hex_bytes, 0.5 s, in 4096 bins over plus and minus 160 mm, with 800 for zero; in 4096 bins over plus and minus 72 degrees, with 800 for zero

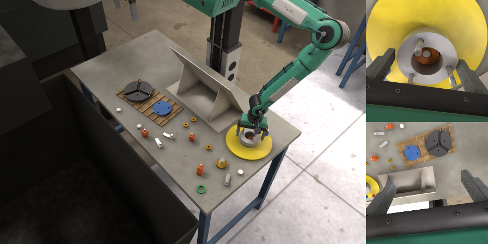R -232 623 1109, 0 100 0, -65 0 76, 110. L 309 1112 859, 0 100 0, -97 0 23, 103. Base. Camera 2023, 0 76 65, 100 1 0

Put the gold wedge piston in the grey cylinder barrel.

7FB8027FE8008008000009378D24657FD7F3800899800800800
